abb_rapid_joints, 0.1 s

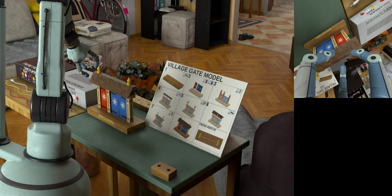R joints -40 -9 129 -48 35 56, 364 196 255, 54 1 -84, 80 32 51, 48, tips 0 -32 147, 27 16 147, -28 16 147. Torso joints 210. Base. Camera -877 -978 812, 76 53 -38, 57 -82 -1
MoveAbsJ [-40.2,-8.9,128.6,-48.4,34.9,55.7], vmax, fine, tool0;
g_MoveTo 47.5;
Set_thumb [0.0,-31.9,146.6];
Set_index [27.3,15.8,146.8];
Set_middle [-27.6,15.8,146.6];
Set_torso [210.3];
Set_base [0.0,0.0,0.0];

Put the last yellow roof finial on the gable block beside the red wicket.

Stop;
